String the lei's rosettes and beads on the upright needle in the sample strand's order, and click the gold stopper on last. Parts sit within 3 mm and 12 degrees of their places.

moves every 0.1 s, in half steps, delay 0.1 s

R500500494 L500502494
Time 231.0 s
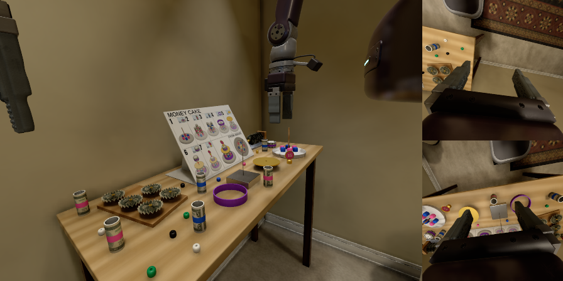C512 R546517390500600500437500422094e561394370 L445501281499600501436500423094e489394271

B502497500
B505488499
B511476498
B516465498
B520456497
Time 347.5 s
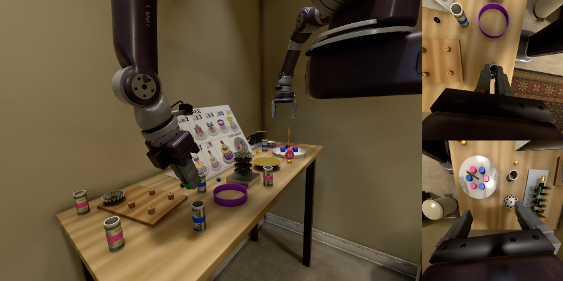C512 R591528507487597480415500552094e604423470 L482543353528591532575500434015e482424331

L560472593501514498500
L559472592504514498500
L559472592504516498500
L557472590501516498500
L557472590501514498500
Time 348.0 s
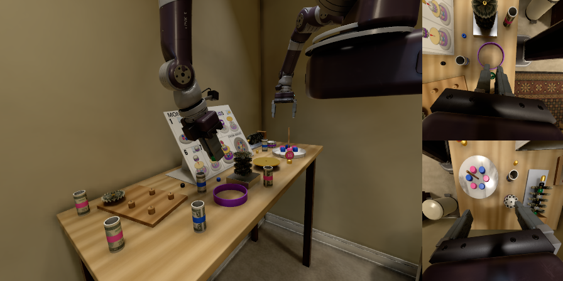C512 R591528507487597480415500552094e604423470 L497536378533590528565500424015e492417352

L556472592503514500500
L553472586503514500500
L548474580501514498500
L540478565501512498500
L534484552501508498500
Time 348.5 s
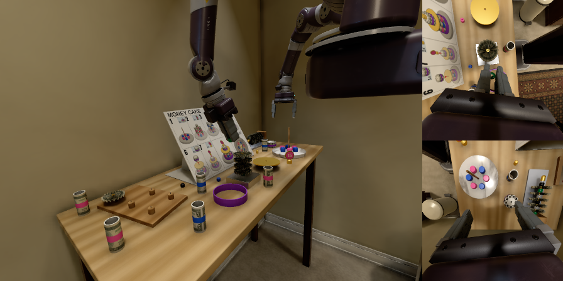C512 R591528507487597480415500552094e604423470 L511529401536590523554499416015e505412370

L524488536501506498500
L515492523
L505494510503502500500
L502498501
hold
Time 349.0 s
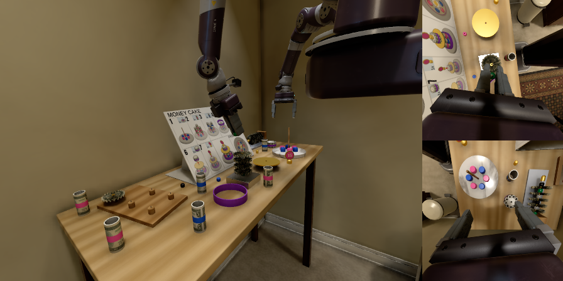C512 R591528507487597479415500552094e604423470 L515527409537590522551500414015e510411375

hold
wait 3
L500498494
hold
hold
hold
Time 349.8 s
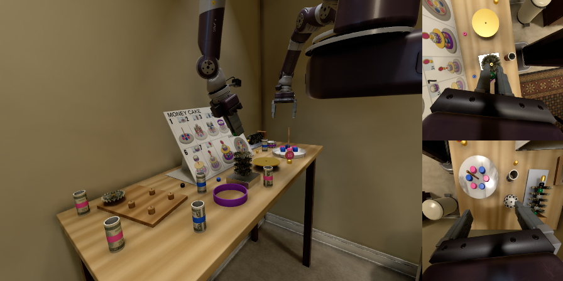C512 R591528507487597479415500552094e604423470 L515527408537590522551500414015e510411375

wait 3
L507500501
L515502504
L519502508
L521502510
L519504508
L515506504
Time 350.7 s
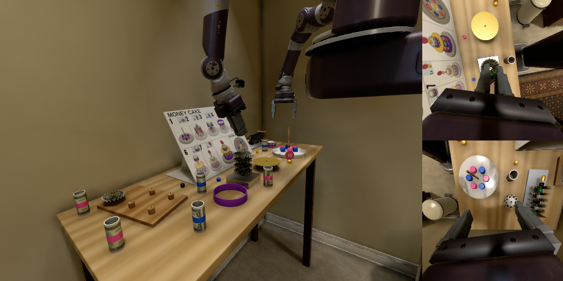C512 R591528507487597479415500552094e604423470 L519528410537590522551500414015e513411377

L507506501
L504506498
L500506497
L500508497
L500508497
